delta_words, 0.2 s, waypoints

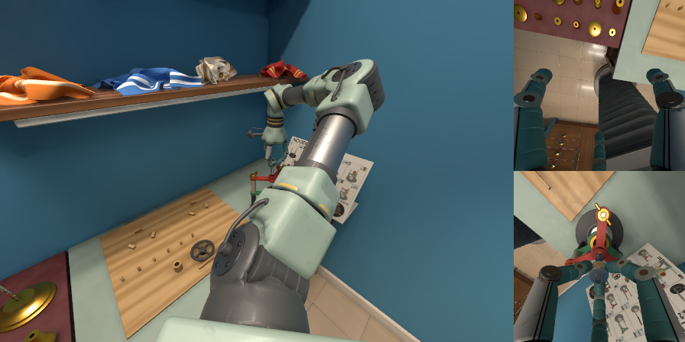R 66 351 628, 0 100 0, 48 0 88, 24, tips 0 -21 146, 17 10 145, -17 10 145. L -423 310 -20, 0 100 0, 10 0 99, 142, tips 0 82 147, 71 -41 147, -71 -41 147. Base. Head -84 32. Camera 635, 0 53 85, 100 0 0

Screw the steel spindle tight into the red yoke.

R down 7 near 1 close 15t500515493i481489489m519489489 L right 0 B500500500
